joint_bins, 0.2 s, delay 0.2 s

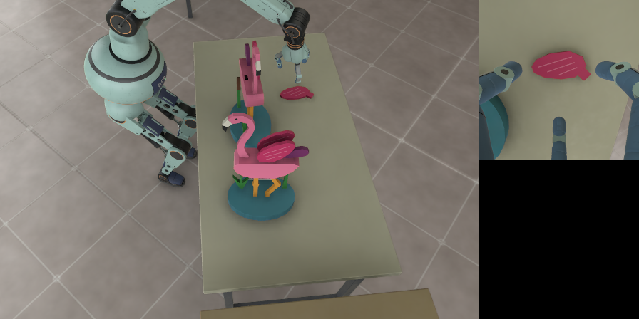R joints -1 37 74 14 57 -3, 586 60 146, 3 21 -98, 100 -7 2, 91, tips 0 -54 146, 46 27 147, -46 27 146. Torso joints 187. Base. Camera 695 -1052 1201, -16 52 -84, 96 27 -1

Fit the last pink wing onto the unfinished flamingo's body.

121 144 120 111 123 141 165 128 128 128 128 128 128 128 128 128 128 128 128 128
